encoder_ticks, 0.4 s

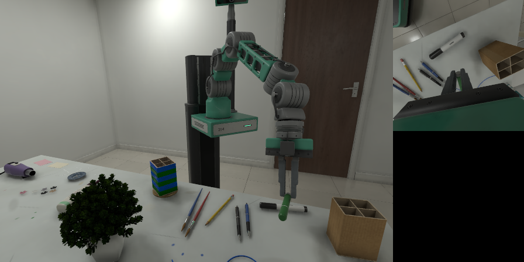R joints 7 33 30 63 11 38 39, 680 -125 98, 25 -18 -95, 79 60 9, 15. Torso joints 525. Camera 1009 -512 392, -90 35 -25, 37 93 -4
2124,2421,2393,2761,2170,2483,2491,15,525

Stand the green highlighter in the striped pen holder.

2084,2247,2416,2945,2413,2421,1983,9,525
